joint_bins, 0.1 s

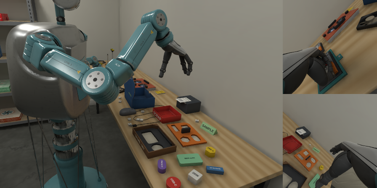R joints 73 36 -33 99 57 -97 19, 560 -221 1161, 3 1 -100, 94 34 3, 96, tips 15 -12 123, 21 106 124, 4 106 125. L joints -31 32 65 76 75 -60 -49, 150 699 822, 4 1 -100, -94 -34 -4, 0, tips 18 -40 105, 20 -50 106, 6 -44 69. Torso joints 342. Base. Camera 395 -935 1358, 5 93 -38, 100 -4 3

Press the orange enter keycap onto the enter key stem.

128 128 128 128 128 128 128 255 128 128 128 128 128 128 128 128 128 125 130 131 134 127 125 135 0 128 130 129 127 124 129 128 128 129 128 128 128 128
